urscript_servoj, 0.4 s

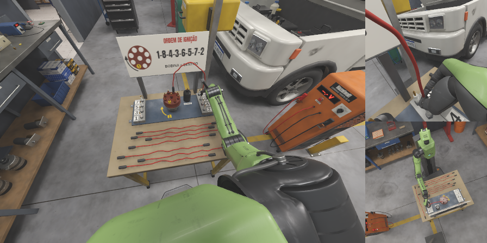R joints 26 20 77 -54 82, 685 -354 122, 61 30 -73, 39 -92 -5, 0, tips 15 36 123, 17 57 125, 6 44 71, -10 40 62. Torso joints 775. Base. Head -18 56. Camera 117 -22 698, 53 -17 -83, -31 -95 0
servoj([0.4482, 0.3511, 1.3376, -0.9463, 1.4395])
rq_move(255)
set_thumb([0.015, 0.036, 0.123])
set_index([0.017, 0.057, 0.125])
set_middle([0.006, 0.044, 0.071])
set_ring([-0.010, 0.040, 0.062])
set_torso([0.775])
set_base([0.000, 0.000, 0.0000])
set_head([-0.3154, 0.9769])

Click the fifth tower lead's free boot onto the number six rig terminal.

servoj([0.4410, 0.3404, 1.2852, -0.8857, 1.4297])
set_thumb([0.021, 0.078, 0.099])
set_index([0.025, 0.016, 0.098])
set_middle([0.006, 0.044, 0.066])
set_ring([-0.010, 0.041, 0.058])
set_base([0.000, 0.000, 0.0001])
